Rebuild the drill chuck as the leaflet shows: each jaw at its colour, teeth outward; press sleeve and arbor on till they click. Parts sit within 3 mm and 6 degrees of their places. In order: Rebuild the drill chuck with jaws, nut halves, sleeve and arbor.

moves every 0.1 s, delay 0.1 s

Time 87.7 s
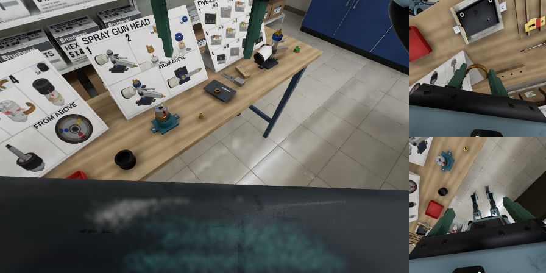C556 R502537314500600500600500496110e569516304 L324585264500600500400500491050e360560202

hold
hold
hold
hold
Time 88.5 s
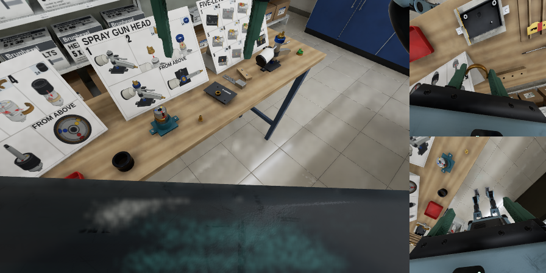C556 R502537314500600501600500496110e570516305 L325585264500600500400500491050e360560202

B500499500
B501493501
B501485502
B502477502
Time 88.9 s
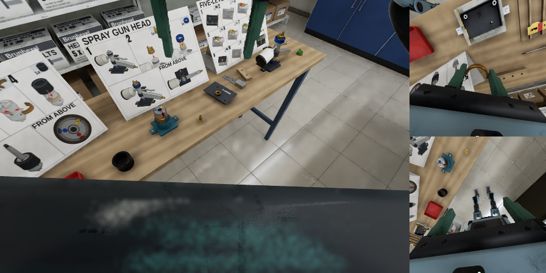C556 R502537314500600501600500496110e571516305 L325586264500600500400500491050e361560203

B502473502
B502474502
B502479502
B501486502
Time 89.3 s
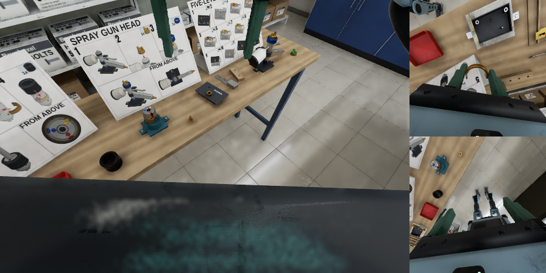C556 R502537314500600501600500496110e569516305 L324585264499600500400499491050e359560202

hold
hold
hold
hold
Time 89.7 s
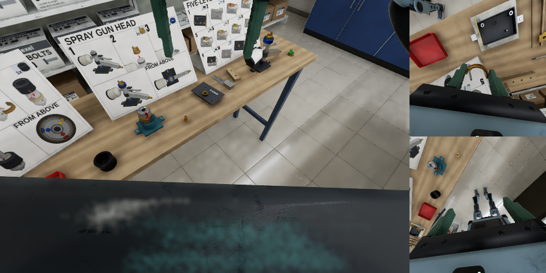C556 R502537314500600501600500496110e570516305 L325585264500600500400500491050e360560202

hold
hold
hold
hold
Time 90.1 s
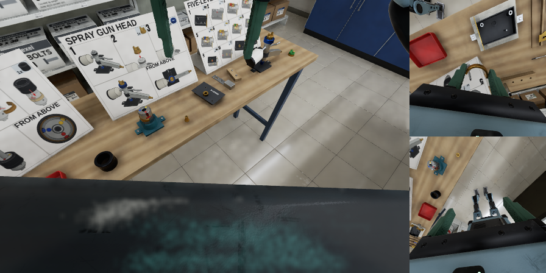C556 R502537314500600501600500496110e570516305 L325585264500600500400500491050e360560202

B499501500
B495505500
B489513499
B482521499
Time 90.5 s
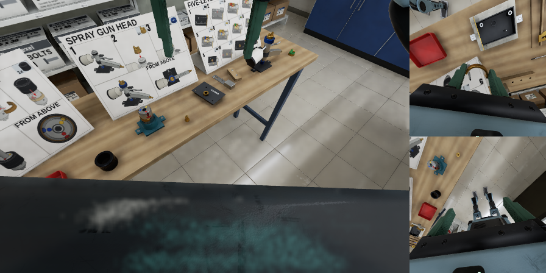C556 R502537314500600500600500496110e569516304 L324585264500600500400500491050e360560202

B478527499
B476529499
B477527499
B482521499
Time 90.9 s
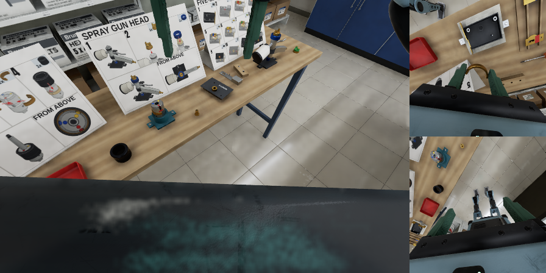C556 R502537314500600501600500496110e570516305 L325586264500600500400500491050e361560203

B488513499
B495505500
hold
hold
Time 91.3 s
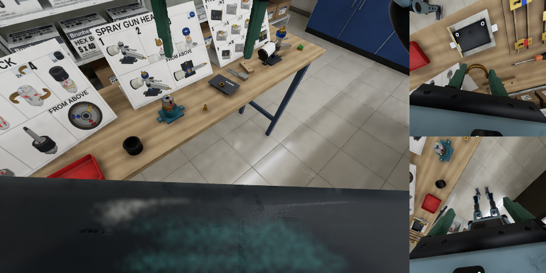C556 R502537314500600501600500496110e570516305 L325586265500600501400500491050e361560203

hold
hold
hold
hold
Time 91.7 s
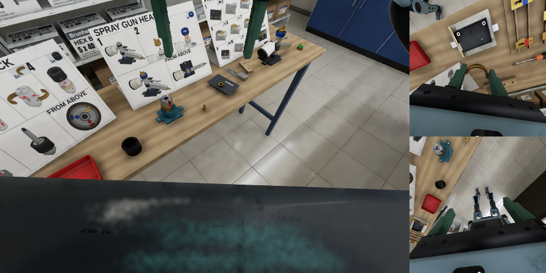C556 R502537314500600501600500496110e570516305 L325585264500600500400500491050e360560202

hold
hold
B502496497
B506490492
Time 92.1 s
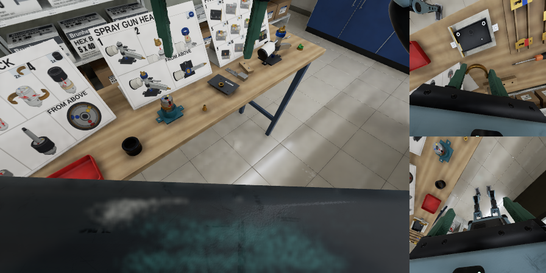C556 R502537314500600501600500496110e570516305 L325585264500600500400500491050e360560202

B510483487
B514476483
B517471479
B519468476
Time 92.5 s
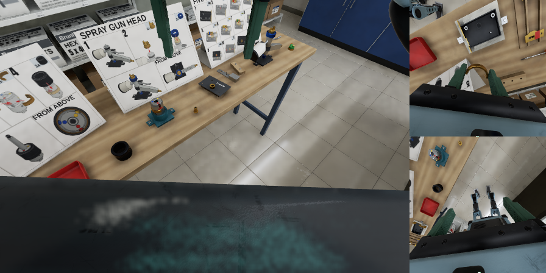C556 R502537314500600501600500496110e570516305 L325586264500600501400500492050e361560203

B519467475
B519467476
B518469477
B516473480
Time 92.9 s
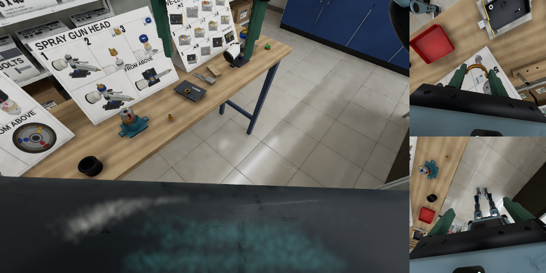C556 R502537314500600501600500496110e570516305 L325585264500600500400500491050e360560202

B513478483
B509484488
B505491493
hold
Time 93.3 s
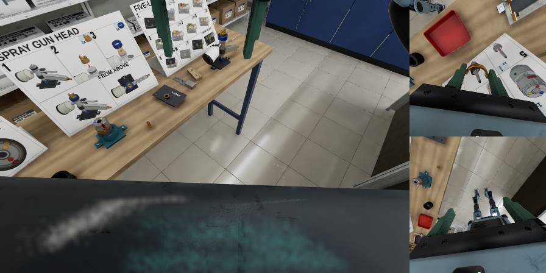C556 R502537314500600500600500496110e569516304 L324585264499600500400499491050e360560202

hold
hold
hold
hold
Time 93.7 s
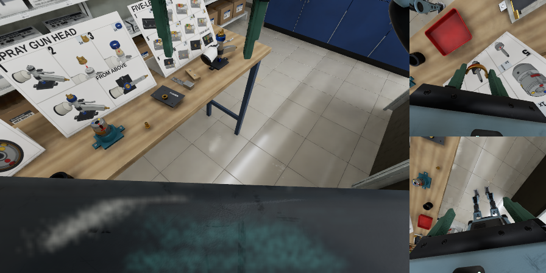C556 R502537314500600501600500496110e570516305 L325586264500600500400500491050e361560203

hold
hold
hold
L512502511500515500500
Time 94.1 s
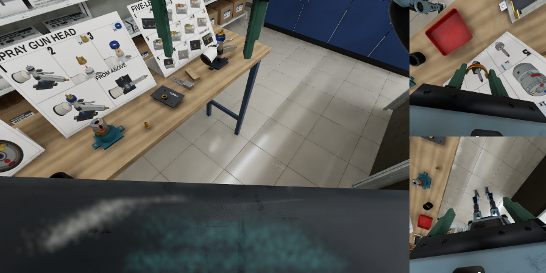C556 R502537314500600501600500496110e570516305 L325585264500600500400500491050e360560202

L525503522500530500500
L530504526500535500500
L529504526500535500500
L529504527500535499500
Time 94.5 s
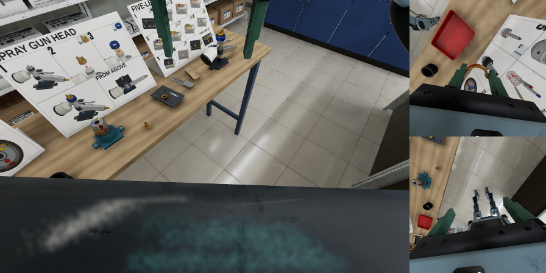C556 R502537314500600501600500496110e570516305 L333587272499600500404499527050e359560205

L529504526500535499500
L529504526501536499500
L529504526501536500500e495491515
L530504526500535500500e493489518
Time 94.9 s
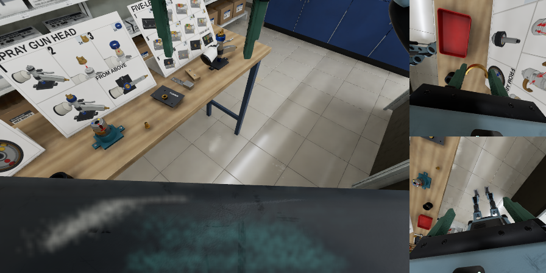C556 R502537314500600501600500496110e570516305 L346589283500600500432500573050e357558211

L529504526500534500500e495488520
L529503527501535499500
L529506525500535499500
L529503527500535500500
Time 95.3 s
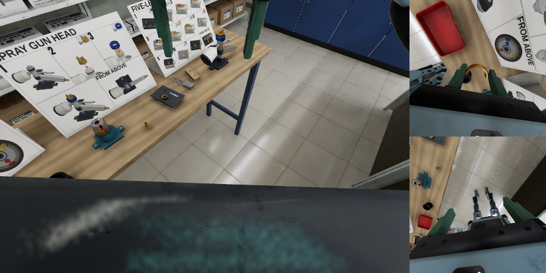C556 R502537314500600500600500496110e570516305 L360591295500600500480500598050e355552220

L530505527500536500500
L529505526500535499500
L529504526500535499500
L528503526501535500500
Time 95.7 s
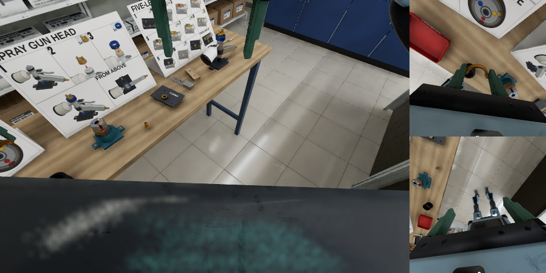C556 R502537314500600501600500496110e570516305 L373593306500600499534501594050e353546232

L529504526501535500500
L529504526500535499500
L529504526500535500500e508479535
L529504526500535500500
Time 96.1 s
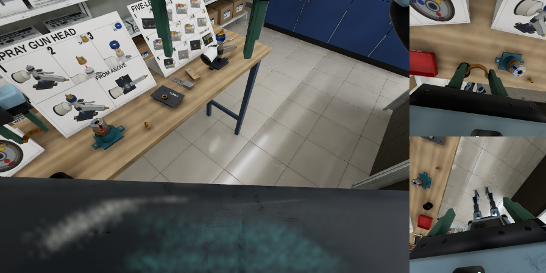C556 R502537314500600501600500496110e570516305 L386595318500600500578501563050e355539247

L529503526501535500500
L530505526500536499500
L529504527500535499500e518482535
L529504526500535499500
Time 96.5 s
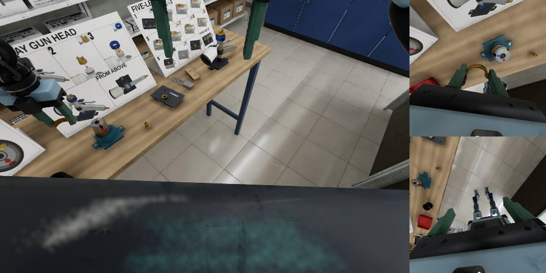C556 R502537315500600501600500496110e570516305 L399597329499600500599501513050e361531264

L529503526501535500500
L527506524501535500500e523487530
L524510521500534499500e524487528
L515515514500528500500e518493520
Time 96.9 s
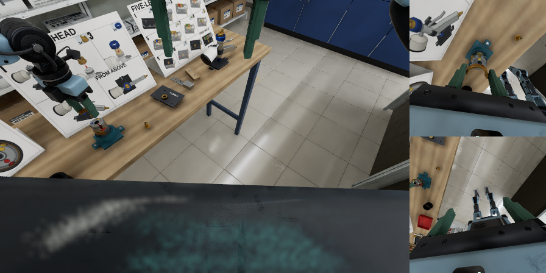C556 R502537314500600501600500496110e570516305 L412599340499600500592500460050e371524278

L507519507500520500500e509503512
L502511503501510500500e503503505
hold
L500499499500500500500
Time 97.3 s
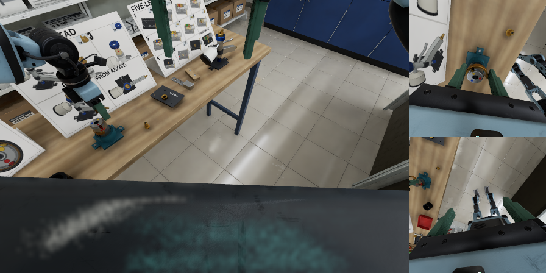C556 R502537314500600501600500496110e570516305 L416606344500600500575500434050e376523285

hold
hold
hold
hold
L500500500
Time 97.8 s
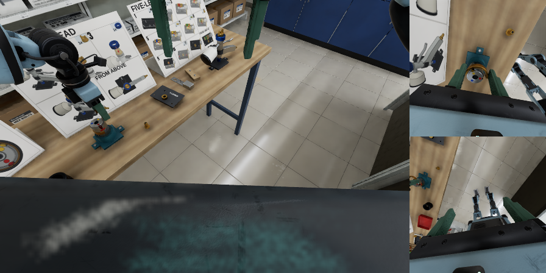C556 R502537314500600501600500496110e570516305 L416605344500600500575500434050e376523284

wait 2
L500511500e503500503
L500522501e507500507
L501526501e506503507
L500524500501501499500
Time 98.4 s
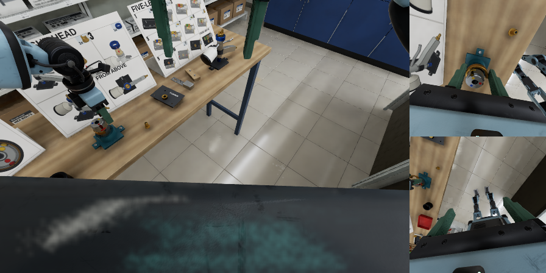C556 R502537314500600501600500496110e570516305 L417612345500600499575500434050e378523287

L497517497
L495507495500500500500
L495502494
L495501494e498494496
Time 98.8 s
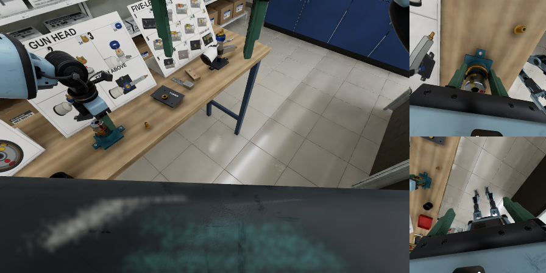C556 R502537314500600501600500496110e570516305 L415618343500600500574500433050e378526287

L495500494e498493496
L495500494e498495496
L496500496e498497497
hold
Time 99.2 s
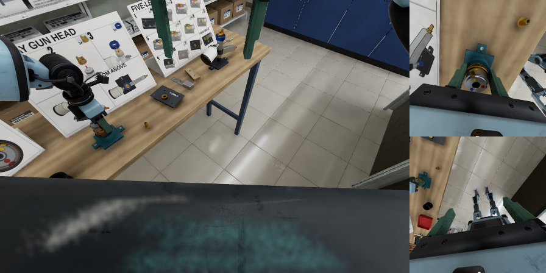C556 R502537314500600501600500496110e570516305 L413618340500600500574500433050e377524286

hold
hold
hold
hold
L500500500500500500513
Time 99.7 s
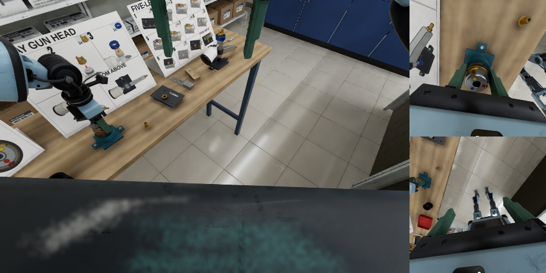C556 R502537314500600501600500496110e570516305 L413618340500600500574500433050e377523285

hold
hold
hold
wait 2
L500487500
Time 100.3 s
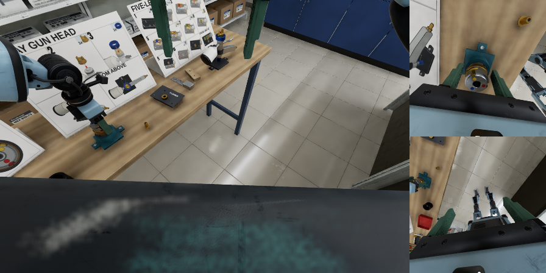C556 R502537314500600501600500496110e570516305 L413618340500600500574500433063e377523285

L500474499
L499469496
L494473488500499500504
L486484473500497500500
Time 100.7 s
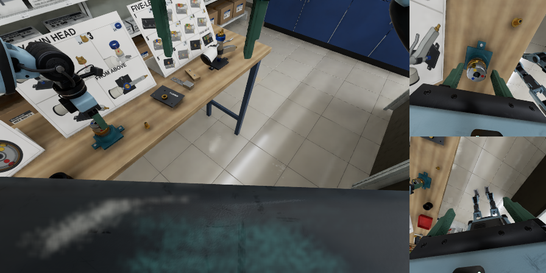C556 R502537314500600501600500496110e570516305 L413609339500600500574500433063e375519282

L478495458500496500507
L475501450499495500500e466520449
L475503447499495500504
L477503452499495500500
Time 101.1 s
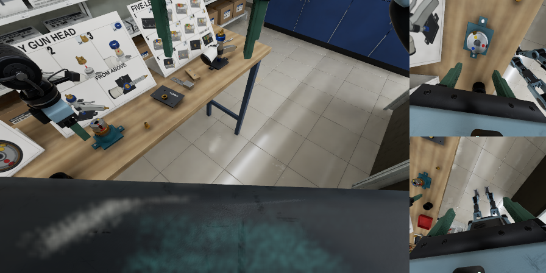C556 R502537314500600501600500496110e570516305 L404605323500600500578500437070e363522264

L480503457499496500500
L482505460499496500503e488567445
L482511459499496500500e499566446
L481515463499496500500e506551452
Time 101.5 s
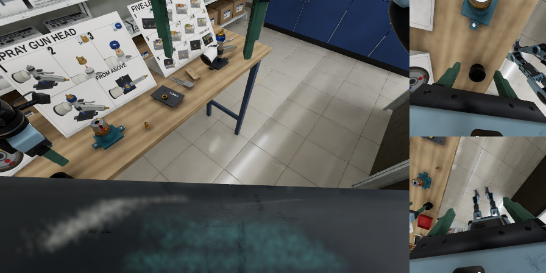C556 R502537314500600501600500496110e570516305 L395606304501600501582500443077e354546239

L488519478499497501500e506528473
L495518492499498501500e502508490
L499510499e500500498
L499502500
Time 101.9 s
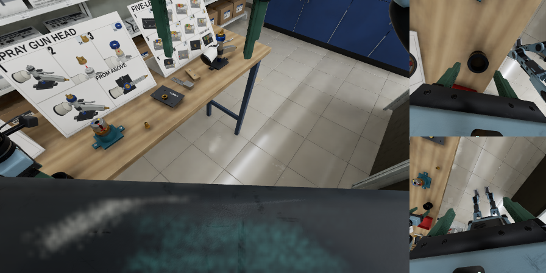C556 R502537314500600501600500496110e570516305 L390613294501600501585500447077e356561225

hold
hold
hold
hold
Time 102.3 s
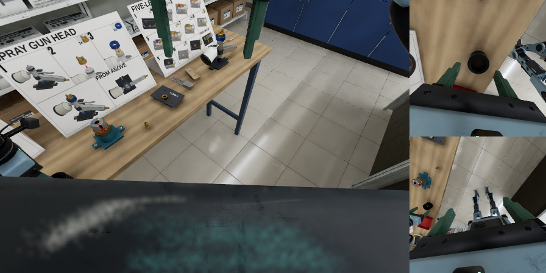C556 R502537314500600501600500496110e570516305 L390614294500600500585500447077e356561225

L500510499
L501521498
L501523498
L500521499500500501500
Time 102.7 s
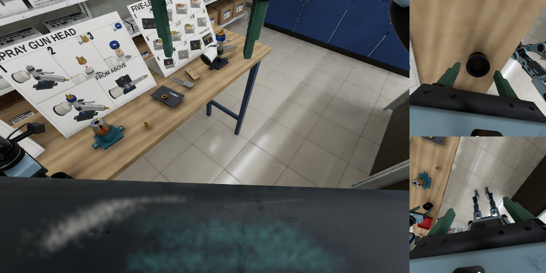C556 R502537314500600501600500496110e570516305 L390620293500600500585500447077e356561224

L499519500
L500517500
L500510500
hold
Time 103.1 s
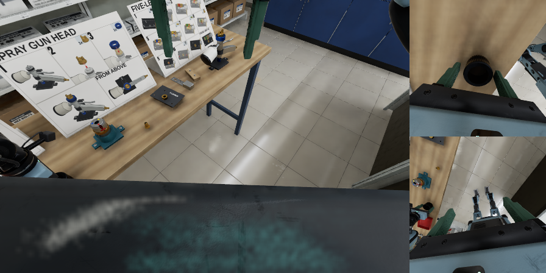C556 R502537314500600501600500496110e570516305 L390628293500600500585500447077e355560225

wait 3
L500500500500500500460
L500500500500500500460
L500500500500500500460
L500500500500500500460
